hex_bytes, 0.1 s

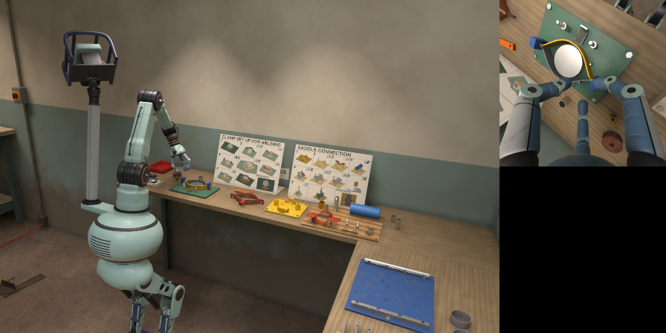R -368 726 2048, 36 91 -21, -82 41 40, 40, tips 0 -28 147, 24 14 146, -25 14 146. Base. Camera 1685, 1 32 95, 100 -3 0

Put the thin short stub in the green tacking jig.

8037F07DC800800800B73800800800800800800800800800800800800
